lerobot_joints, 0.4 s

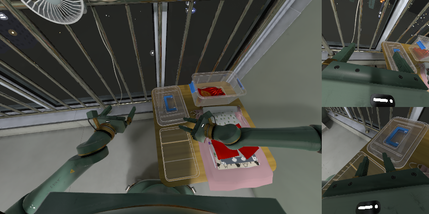R joints 82 58 -114 123 -20 -24 -92, 469 -110 576, 45 70 -56, 84 -54 0, 40. L joints 4 35 -28 138 -14 -57 -108, 505 191 652, 92 -12 -36, -9 -99 9, 110. Torso joints 83. Base. Camera 266 1 1090, 50 1 -87, 2 -100 0
{"right_j1.pos": 82.5, "right_j2.pos": 58.2, "right_j3.pos": -113.6, "right_j4.pos": 123.1, "right_j5.pos": -20.3, "right_j6.pos": -24.4, "right_j7.pos": -92.1, "right_grip.pos": 36, "left_j1.pos": 4.1, "left_j2.pos": 35.0, "left_j3.pos": -28.2, "left_j4.pos": 137.5, "left_j5.pos": -14.5, "left_j6.pos": -56.6, "left_j7.pos": -107.8, "left_grip.pos": 100, "t1.pos": 82.7, "forward.pos": 0.0, "left.pos": 0.0, "turn_left.pos": 0.0}

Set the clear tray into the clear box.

{"right_j1.pos": 83.9, "right_j2.pos": 58.5, "right_j3.pos": -114.6, "right_j4.pos": 117.0, "right_j5.pos": -33.1, "right_j6.pos": -0.4, "right_j7.pos": -100.2, "right_grip.pos": 32, "left_j1.pos": 4.1, "left_j2.pos": 35.0, "left_j3.pos": -28.2, "left_j4.pos": 137.5, "left_j5.pos": -14.5, "left_j6.pos": -56.6, "left_j7.pos": -107.8, "left_grip.pos": 100, "t1.pos": 82.8, "forward.pos": 0.0, "left.pos": -0.1, "turn_left.pos": 0.0}
